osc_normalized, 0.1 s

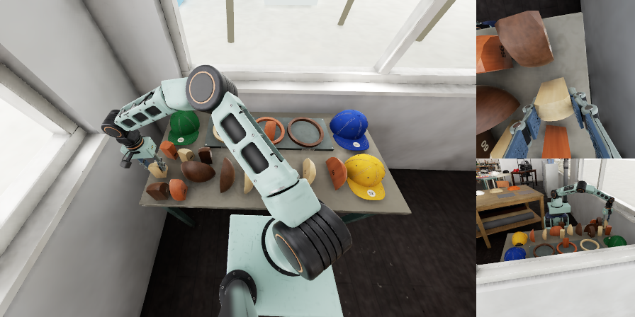R 331 527 87, 0 0 -100, -11 99 0, 45. Base. Camera -11 138 731, 53 2 -85, 4 -100 0

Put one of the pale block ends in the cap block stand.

[0.032, -0.038, 0.138, 0.000, -0.001, -0.097, 0.55, 0.000, 0.000, 0.000]
